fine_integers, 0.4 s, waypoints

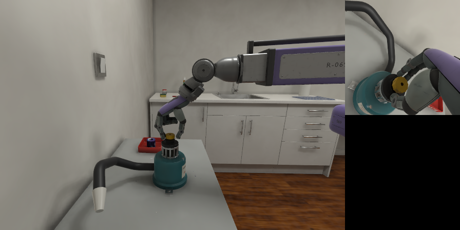R 669 51 166, -7 -2 -100, 99 8 -7, 35, tips 15 23 122, 23 72 123, 6 72 123, -9 31 78, -18 32 69. Base. Camera 549 565 361, 21 -95 -23, -98 -22 1
66910,5136,16575,-21048,-22801,890,3460,1508,2258,12195,2339,7249,12300,585,7188,12289,-894,3111,7791,-1797,3231,6911,0,0,0

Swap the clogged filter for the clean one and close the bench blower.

67079,5069,16705,-8297,-30125,867,3502,1520,2270,12201,2431,7285,12300,585,7225,12290,-903,3110,7778,-1781,3258,7018,7,0,-1
